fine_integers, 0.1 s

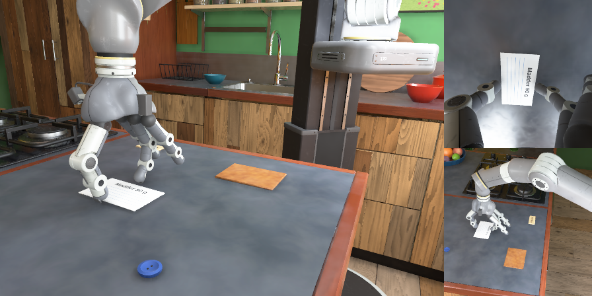R 301 -669 25, 2 -2 -100, -69 72 -2, 67, tips 0 -46 172, 30 125 157, 0 44 174, -30 125 157. Camera 846 -669 248, -91 30 -29, 30 95 3
30139,-66869,2522,-11727,29052,-326,6744,0,-4636,17230,3034,12461,15682,0,4437,17411,-3034,12461,15682

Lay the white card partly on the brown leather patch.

30072,-66874,1134,-11730,29058,-351,6754,0,-4645,17220,3034,12424,15723,0,4428,17420,-3034,12425,15723
